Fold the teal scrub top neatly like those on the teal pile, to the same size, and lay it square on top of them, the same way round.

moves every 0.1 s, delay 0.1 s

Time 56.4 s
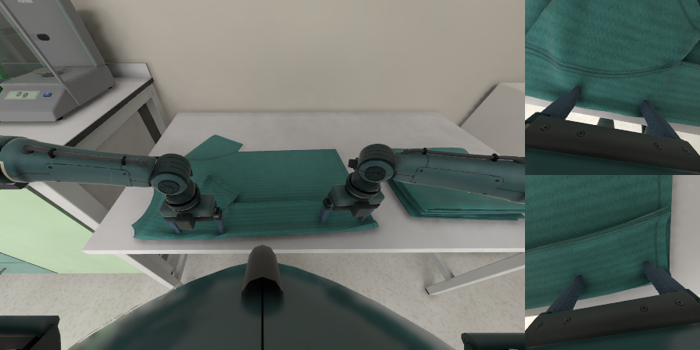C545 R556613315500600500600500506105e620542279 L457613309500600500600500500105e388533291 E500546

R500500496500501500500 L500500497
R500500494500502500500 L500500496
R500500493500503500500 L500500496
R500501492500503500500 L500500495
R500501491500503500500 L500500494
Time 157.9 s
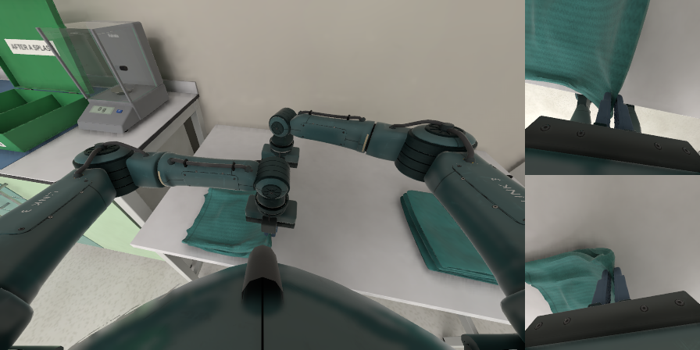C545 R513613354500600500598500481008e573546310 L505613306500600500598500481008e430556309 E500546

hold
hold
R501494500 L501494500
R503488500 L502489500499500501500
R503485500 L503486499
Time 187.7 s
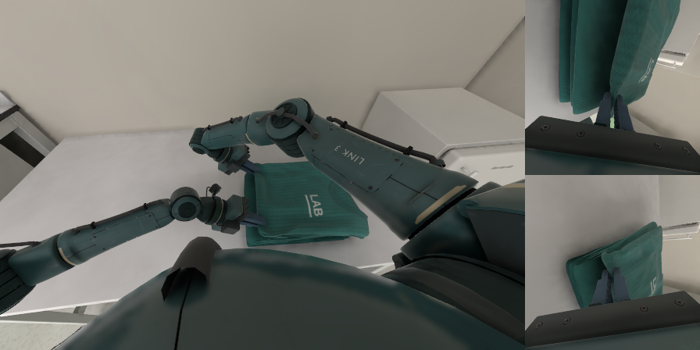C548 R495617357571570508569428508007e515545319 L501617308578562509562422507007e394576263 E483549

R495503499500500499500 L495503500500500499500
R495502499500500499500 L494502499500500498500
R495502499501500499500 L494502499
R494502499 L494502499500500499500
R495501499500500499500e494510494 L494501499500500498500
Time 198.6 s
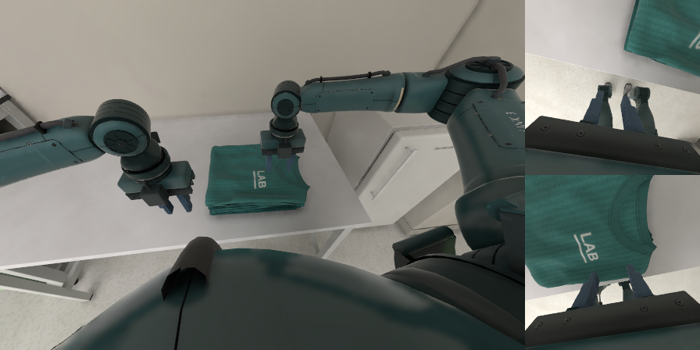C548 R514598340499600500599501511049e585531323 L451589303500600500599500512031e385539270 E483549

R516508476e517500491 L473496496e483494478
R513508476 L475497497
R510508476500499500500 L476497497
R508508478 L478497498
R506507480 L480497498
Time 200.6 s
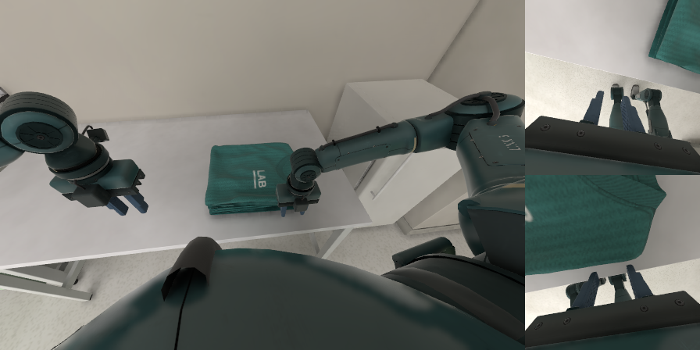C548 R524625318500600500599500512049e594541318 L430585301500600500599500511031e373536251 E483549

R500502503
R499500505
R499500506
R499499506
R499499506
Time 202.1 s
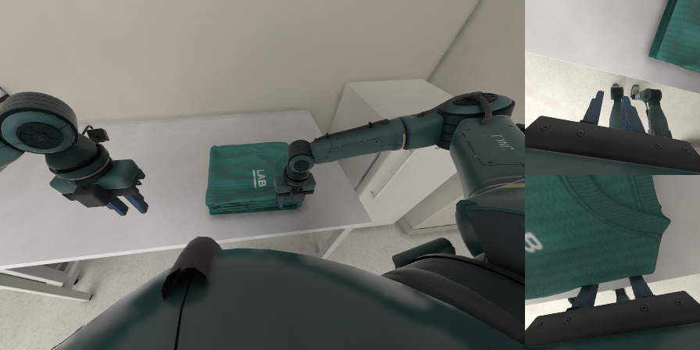C548 R522626328500600499599500512050e592542319 L430585301500600500599500511031e373536251 E483549

hold
R500500501
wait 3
R500500497 L500500500500500500540
R501500494 L500500500500500500540
R501499491 L500500500500500500540
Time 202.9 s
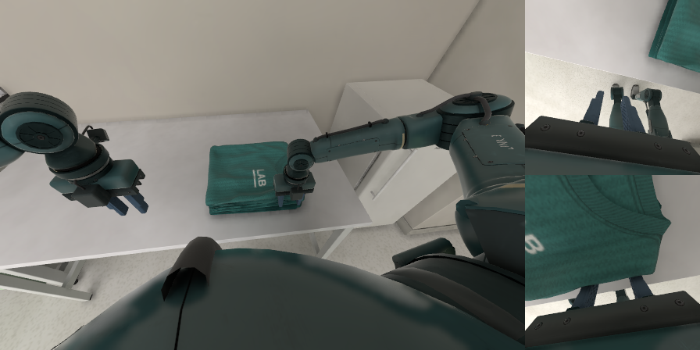C548 R522626328499600500599501512049e592542319 L430585301500600500599500511036e373536251 E483549

R501499490 L500500500500500500540
R501500488 L500500500500500500540
R502500488 L500500500500500500540
R502499489e502497499 L500500500500500500540
R502498491 L500500500500500500533
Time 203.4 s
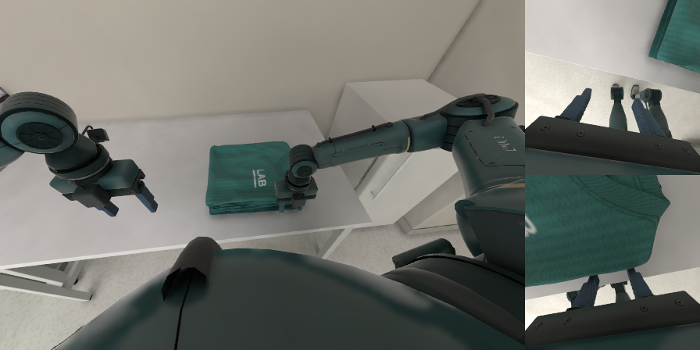C548 R523625322499600500599501512049e593543318 L430585301500600500599500511077e373536251 E483549

R501498492
R501497493500500499540
R502494494500500499540
R503492495500500500540
R504490496500500500540
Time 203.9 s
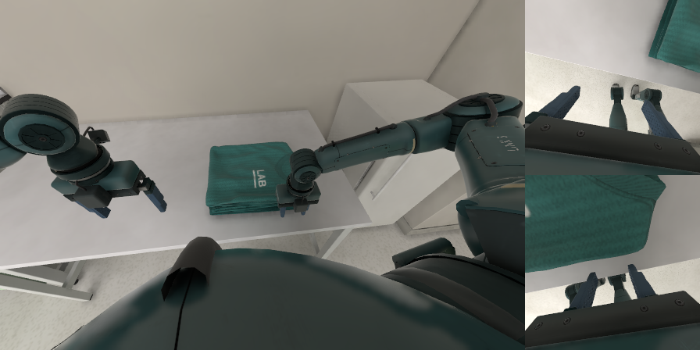C548 R524624318500600500599500512059e594542317 L430586301500600500599500511110e373537251 E483549

R504488497500500500540
R505486497500500500533
R506486496
R508485497
R509483497
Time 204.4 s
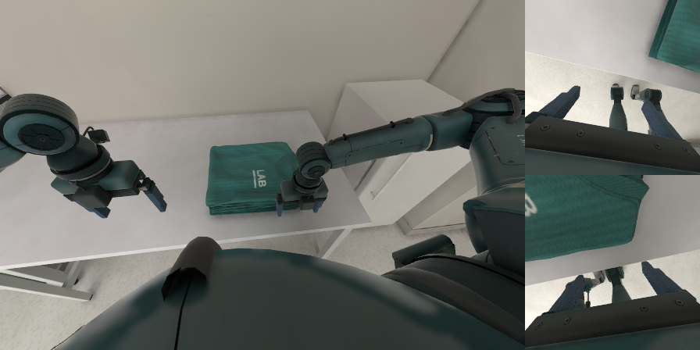C548 R527617316500600500599500512104e598539315 L430586301500600500599500511110e373537251 E483549

R510483497
R511483498
R512483498
R514482498
R516482498
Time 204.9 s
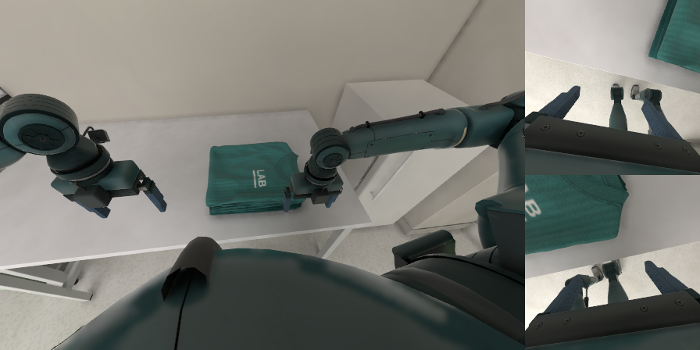C548 R532608315500600500599500512110e605535309 L430586301500600500599500511110e373537251 E483549

R517483499
R517483500
R518484500
R519485501
R520485501
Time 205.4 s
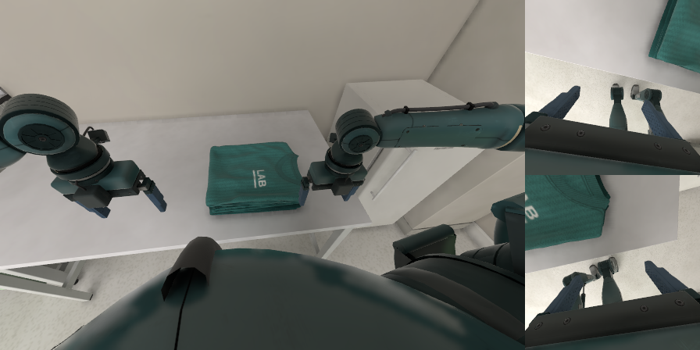C548 R543597314500600500599500512110e616533296 L430586301500600500599500511110e373537251 E483549

R520486501
R519488501
R519489502
R518489502
R517490502
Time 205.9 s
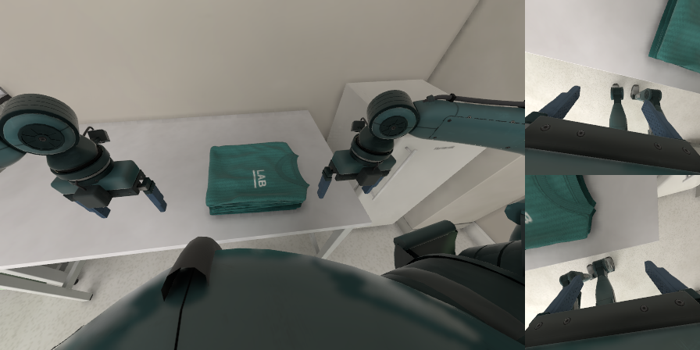C548 R552591315500600500599500512110e622534287 L430586301500600500599500511110e373537251 E483549

R516491502
R516492503
R514493502
R508496501
hold
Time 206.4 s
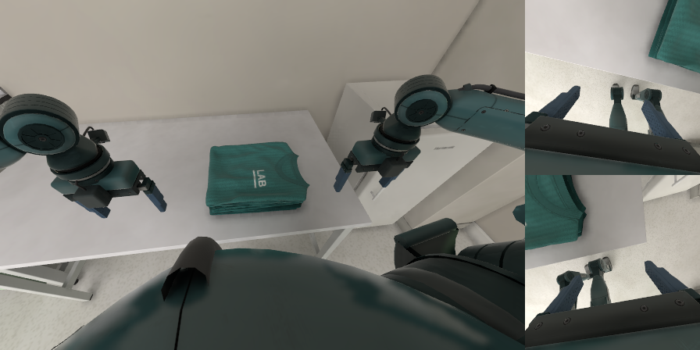C548 R561586316500600500599500512110e626535278 L430586301500600500599500511110e373537251 E483549

hold
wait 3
R499500500
hold
hold
hold
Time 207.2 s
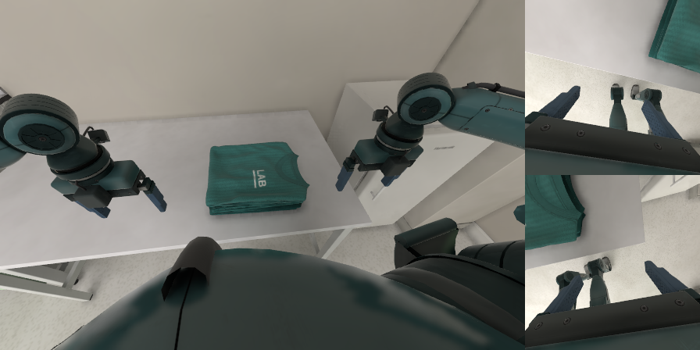C548 R561586316500600500599500512110e626535278 L430586301500600500599500511110e373537251 E483549

hold
hold
hold
hold
hold
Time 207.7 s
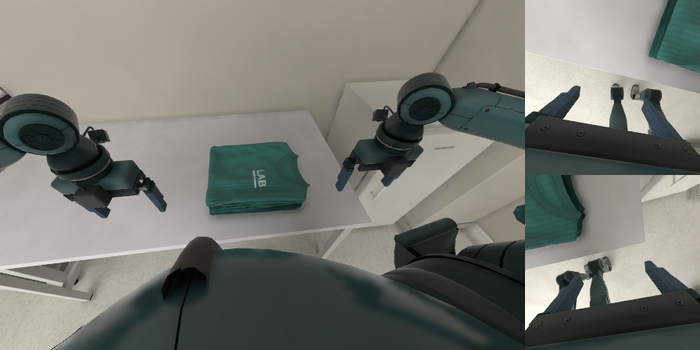C548 R561586316500600500599500512110e626535278 L430586301500600500599500511110e373537251 E483549

hold
hold
hold
hold
hold
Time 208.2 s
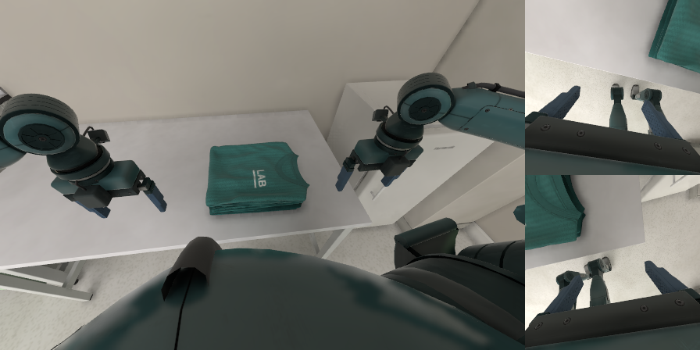C548 R561586316500600500599500512110e626535278 L430586301500600500599500511110e373537251 E483549

done
